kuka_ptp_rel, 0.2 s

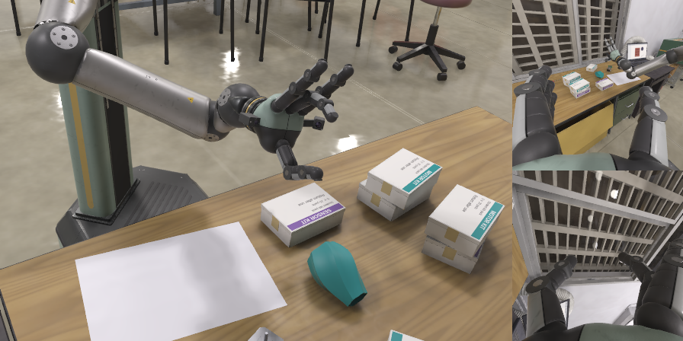R joints 10 63 -40 95 77 -37 18, 571 -652 275, 64 -73 25, 6 37 93, 64, tips 0 -42 145, 23 101 130, 0 40 147, -23 101 130. L joints 31 32 -10 114 -65 13 146, 528 26 368, 19 -98 -7, -98 -18 -5, 126, tips 0 76 145, 23 -74 147, 0 -74 147, -23 -74 147. Torso joints 694. Camera 577 -1246 646, -12 80 -59, 98 20 7

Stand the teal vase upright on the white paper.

R: PTP_REL {A1 0.70, A2 -8.89, A3 10.47, A4 -2.73, A5 -2.92, A6 -1.91, A7 0.98}
R: GRIP(63.8)
